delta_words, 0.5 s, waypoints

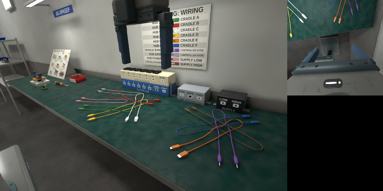R -5 61 332, 0 100 0, 72 0 -70, 110. Base. Camera 382, -4 40 92, 100 9 0

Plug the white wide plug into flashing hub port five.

R down 60
